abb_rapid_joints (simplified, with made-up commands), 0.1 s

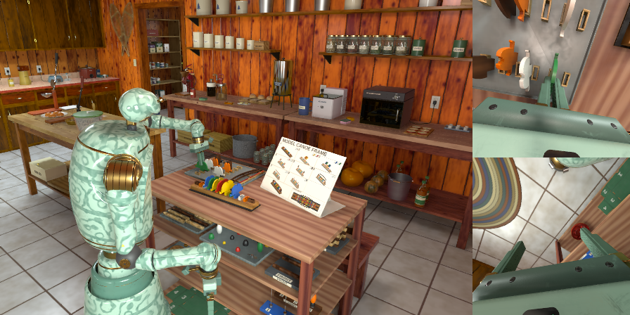R joints 6 -2 11 106 136 124 125, 372 -295 617, 0 0 -100, 0 100 0, 110. L joints 95 96 -92 104 -111 88 -67, 400 519 869, 11 -12 -99, -74 -67 0, 6. Torso joints 241. Base. Camera 307 -1350 1569, 15 93 -34, 99 -15 0
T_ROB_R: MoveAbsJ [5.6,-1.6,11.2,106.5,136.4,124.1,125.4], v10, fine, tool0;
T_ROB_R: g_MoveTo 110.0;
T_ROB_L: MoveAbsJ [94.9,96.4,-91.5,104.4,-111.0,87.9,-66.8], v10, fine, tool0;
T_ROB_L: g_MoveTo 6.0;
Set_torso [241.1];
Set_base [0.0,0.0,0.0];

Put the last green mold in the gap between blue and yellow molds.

T_ROB_L: MoveAbsJ [95.2,96.5,-90.9,104.5,-111.2,89.0,-67.2], v30, fine, tool0;
T_ROB_L: g_MoveTo 0.0;
Set_base [0.1,0.0,0.0];
